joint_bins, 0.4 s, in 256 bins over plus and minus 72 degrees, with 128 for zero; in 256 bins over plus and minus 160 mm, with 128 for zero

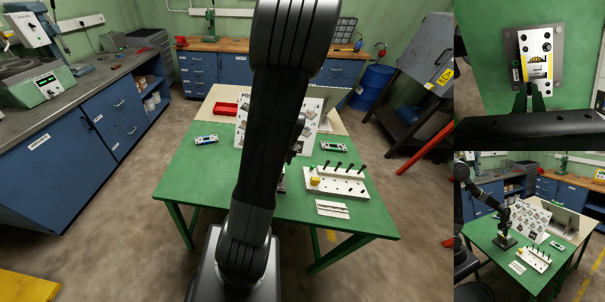R joints 8 26 107 0 47 -98, 421 -115 977, 0 0 -100, 100 1 0, 8. Torso joints 493. Base. Camera -89 15 1538, 70 13 -70, 18 -98 0

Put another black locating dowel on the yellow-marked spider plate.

128 130 129 128 125 128 1 128 128 128 128
